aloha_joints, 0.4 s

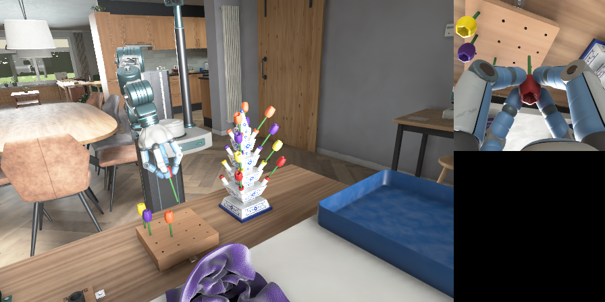R joints 71 -50 28 89 -20 53 -68, 569 -244 958, 20 14 -97, 42 88 21, 20, tips 0 -18 157, 19 0 158, 0 21 157, -20 0 157. Torso joints 582. Base. Camera 1374 -551 1306, -78 53 -32, 58 82 -5
[1.236, -0.880, 0.484, 1.562, -0.341, 0.930, -1.181, 0.12, 0.000, -0.018, 0.157, 0.019, 0.000, 0.158, 0.000, 0.021, 0.157, -0.020, 0.000, 0.157, 0.582, 0.000, 0.000, 0.000]

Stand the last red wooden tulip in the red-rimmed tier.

[1.367, -1.082, 0.266, 1.881, -0.478, 0.705, -1.283, 0.03, 0.000, -0.001, 0.148, -0.008, 0.000, 0.142, 0.000, -0.005, 0.142, 0.005, 0.000, 0.142, 0.582, 0.000, 0.000, 0.000]
